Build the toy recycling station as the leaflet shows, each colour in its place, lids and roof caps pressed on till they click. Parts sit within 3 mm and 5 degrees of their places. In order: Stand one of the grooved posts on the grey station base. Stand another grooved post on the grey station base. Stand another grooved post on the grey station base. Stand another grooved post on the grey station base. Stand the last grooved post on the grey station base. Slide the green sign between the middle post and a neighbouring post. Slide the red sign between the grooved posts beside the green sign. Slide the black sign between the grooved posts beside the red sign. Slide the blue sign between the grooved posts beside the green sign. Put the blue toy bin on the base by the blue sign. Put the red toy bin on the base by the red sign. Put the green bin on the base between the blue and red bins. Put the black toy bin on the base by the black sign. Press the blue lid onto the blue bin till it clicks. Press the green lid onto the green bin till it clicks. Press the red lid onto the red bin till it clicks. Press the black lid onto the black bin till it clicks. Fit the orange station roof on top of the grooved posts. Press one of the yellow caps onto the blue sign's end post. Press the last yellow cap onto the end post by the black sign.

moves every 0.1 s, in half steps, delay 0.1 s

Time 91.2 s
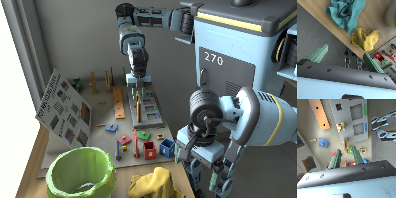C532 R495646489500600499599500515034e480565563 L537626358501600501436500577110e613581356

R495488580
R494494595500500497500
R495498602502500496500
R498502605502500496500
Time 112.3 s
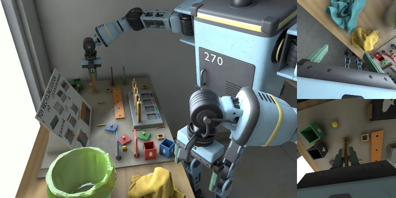C532 R422664574500600500599500516019e491576582 L537626358501600501436500577110e613581356

R504468502
R523462495
R547464487
R573470482
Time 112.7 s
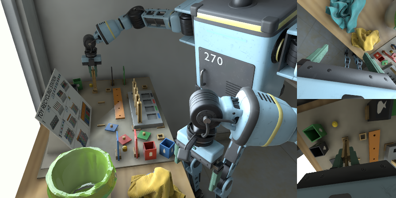C532 R426658574499600500599501516019e497572589 L537626358501600501436500577110e613581356

R592476476
R600480474
R605484472e564482547
R606486474e566486543
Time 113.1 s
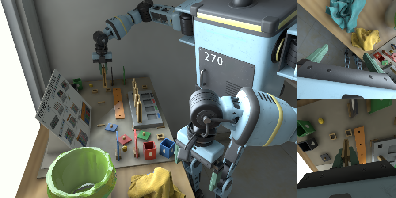C532 R446653569499600501599501516019e511567601 L537626358501600501436500577110e613581356

R606488474
R606490474
R605494472
R592496476
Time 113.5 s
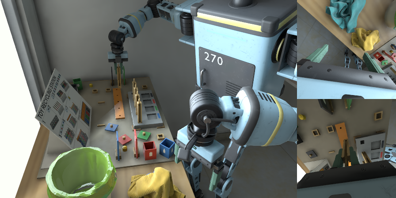C532 R469650563499600500599501516019e524562608 L537626358501600501436500577110e613581356

R579502480499500496500e533492513
R552510485
R526514493
R511510498
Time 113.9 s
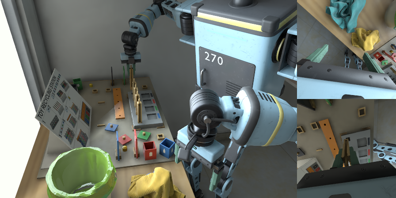C532 R484651559500600500599500516019e529561610 L537626358501600501436500577110e613581356

R504504499500500500500
hold
hold
hold
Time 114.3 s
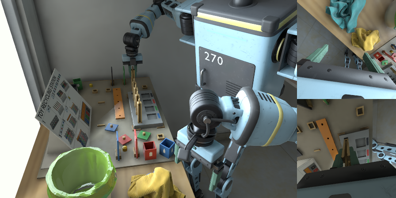C532 R485652559500600500599500516019e529561610 L537626358501600501436500577110e613581356

R500512500
R501522501500502500500
R500522500
R499520501
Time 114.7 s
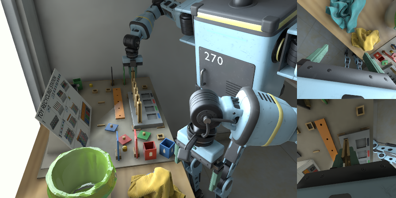C532 R485656559501600500599499515019e527561609 L537626358501600501436500577110e613581356

R499518501
R500518500
R501518499
R501516501
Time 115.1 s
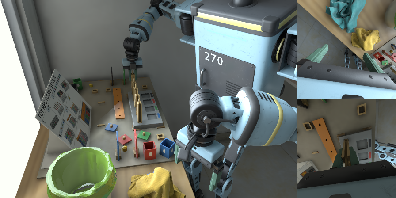C532 R485660559500600500599500515019e525562608 L537626358501600501436500577110e613581356

R500514500
R500514500
hold
R501502501
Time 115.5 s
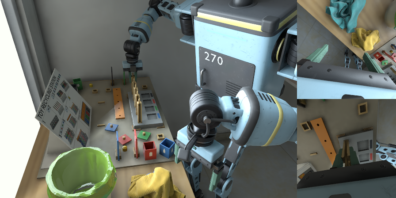C532 R485662559500600500599500515019e523562608 L537626358501600501436500577110e613581356

hold
hold
R500502500500500500515
hold
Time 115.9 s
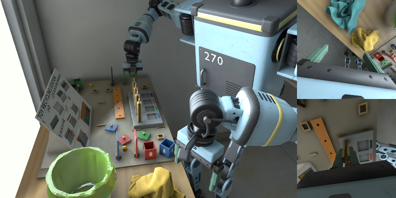C532 R485662559500600500599500515019e523562608 L537626358501600501436500577110e613581356

hold
hold
R500490500
R501476501e515498505
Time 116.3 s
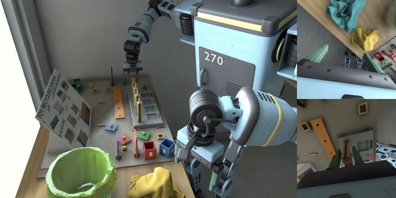C532 R485662559500600500599500515034e524562608 L537626358501600501436500577110e613581356

R501460501e529496511
R500442500e532492511
R499436501e531488510
R498442507e529490508
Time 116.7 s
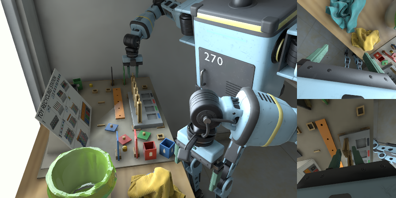C532 R485650559500600499599500515034e530560610 L537626358500600500436500576110e613580356

R493460522501500499496e529494508
R485478543
R476496565
R469506582
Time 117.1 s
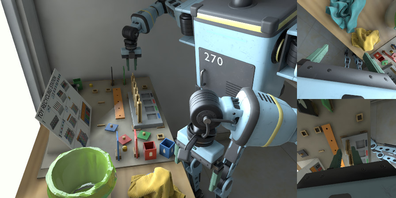C532 R482645568500600500599500515030e536558612 L537626358501600501436500577110e613581356

R466512590e515502505
R463516593e508508503
R463522590e497508500
R463526587e490510498
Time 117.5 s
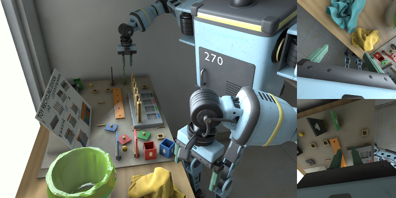C532 R474648588501600500599499515030e538559612 L537627358501600501436500577110e613581356

R465524580e485514498
R473526568e485516498
R479524549
R487520528
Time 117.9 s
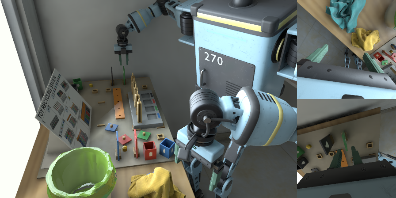C532 R468654603501600499599499515030e534563612 L537626358501600501436500577110e613581356

R495514513
R498508504
hold
hold
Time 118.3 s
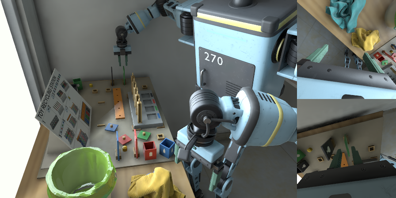C532 R467656605501600500599499515030e533563611 L537626358501600501436500577110e613581356

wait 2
R501514499
R504528499501498501500
R503540497
R503544497
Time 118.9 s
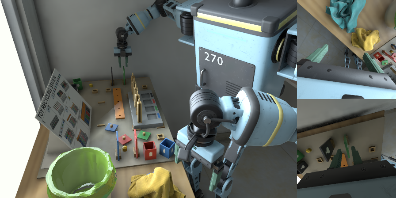C532 R467660605500600500599500516030e531564611 L537626358501600501436500577110e613581356

R501536499
R500526500
hold
R500502500
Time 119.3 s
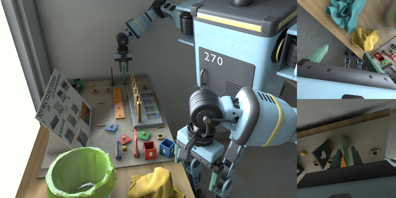C532 R467667604500600500599500516030e528565610 L537626358501600501436500577110e613581356

R500500500500500500470
hold
hold
hold
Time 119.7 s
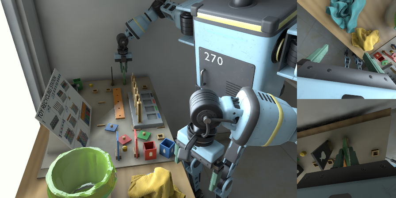C532 R467667604500600500599500516006e528565610 L537626358501600501436500577110e613581356

hold
hold
hold
hold
R501486501
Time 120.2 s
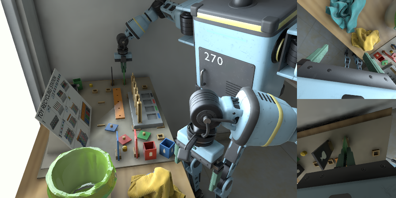C532 R467667604499600500599501516005e528565610 L537626358501600501436500577110e613581356

R501470501e520500507
R503456494e524494508
R505452485
R510452458
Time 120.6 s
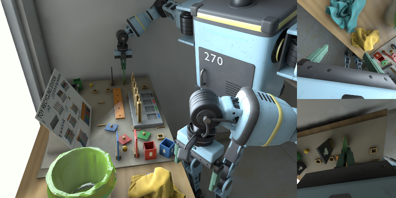C532 R468659603500600501599500516005e533563611 L537626358500600500436500577110e613581356

R513456431499500501500
R514456417
R517456409e510492502
R520458409499500501500e506498500
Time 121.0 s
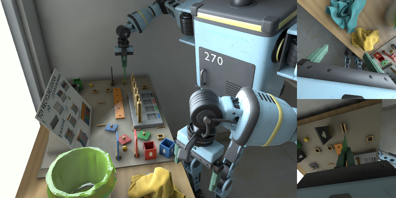C532 R470650588499600500599501516005e535560612 L537626358501600501436500577110e613581356

R518458410e496498498
R519458407e486498497
R519458405497500500500e479502495
R519460407e473506492
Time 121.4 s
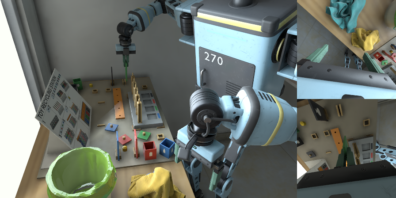C532 R475640565498600500599502516005e533560611 L537627358501600501436500577110e613581356

R519458407499500501500e465508488
R521460408e457510485
R520458406e448512482
R520460409e439516474
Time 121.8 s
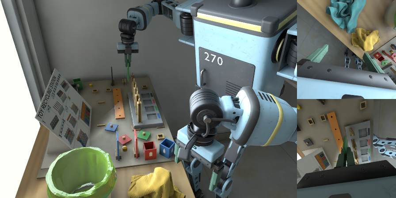C532 R479631547497600499599504516005e527561609 L537626358500600500436500577110e613581356

R520460406
R526466406
R534474410500500497500
R538484423499500496500
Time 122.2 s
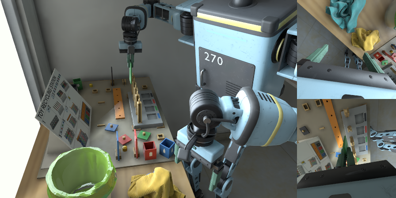C532 R485623527497600499599503516005e512565602 L537626358501600501436500577110e613581356

R536496438500500494500
R527508459
R517514480500500497500
R507510493
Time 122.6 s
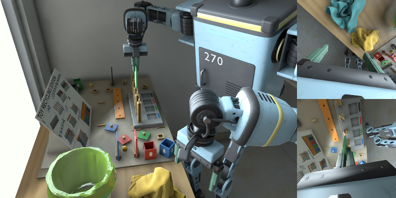C532 R491623514500600500599500516005e499568591 L537626358501600501436500577110e613581356

R503504497
hold
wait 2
R499502501
R499506501
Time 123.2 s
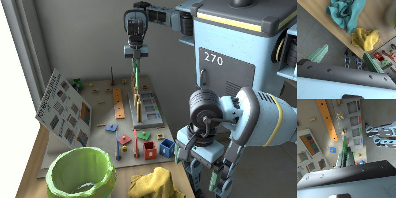C532 R492624514500600500599500516005e499568591 L537626358501600501436500577110e613581356

R500510503
R500512503
R500512503
R499510501
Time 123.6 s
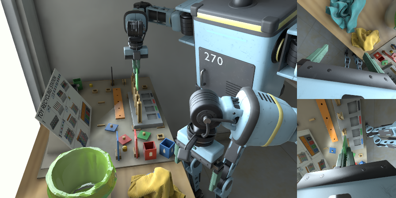C532 R492626515500600500599500516005e499568591 L537626358501600501436500577110e613581356

R497510500
R499510499
R500512500
R500512500
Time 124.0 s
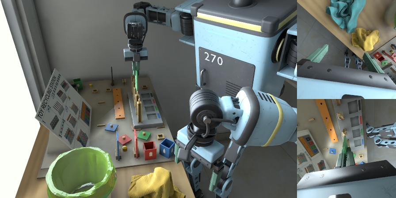C532 R491629515500600500599500516005e499568591 L537626358501600501436500577110e613581356

R500510500
R500510500
R500512500
R500508500
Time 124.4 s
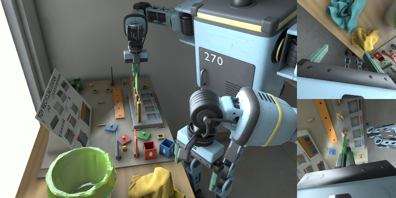C532 R491631515500600500599500516005e499569591 L537626358501600501436500577110e613581356

hold
hold
R500516500
R500534500
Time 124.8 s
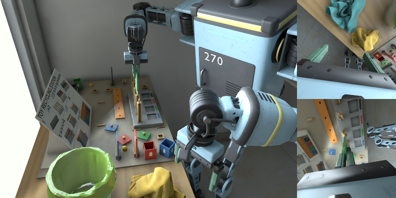C532 R491632515500600500599500516005e499569591 L537626358501600501436500577110e613581356

R499554499
R499568499
R500578500
R500576500
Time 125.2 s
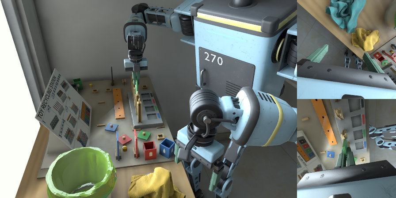C532 R491643514501600500599499516005e497571589 L537626358501600501436500577110e613581356

R501562499
R500544500
R500530500
R500520500
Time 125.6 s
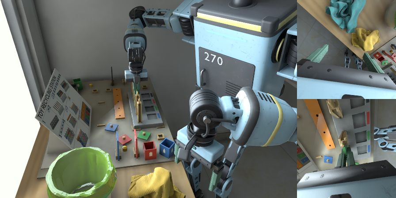C532 R491658515500600500599500516005e495576586 L537626358501600501436500577110e613581356

hold
hold
hold
R500500500500500500515
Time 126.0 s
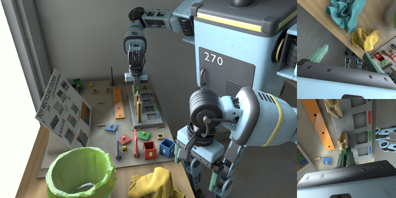C532 R491660514500600500599500516005e494576586 L537626358501600501436500577110e613581356

hold
hold
hold
R500492500
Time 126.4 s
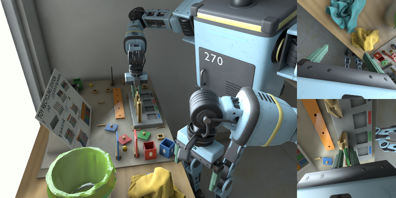C532 R491660514500600500599500516020e494576586 L537626358501600501436500577110e613581356

R500476500
R500458497
R500442494
R503436476501500499510
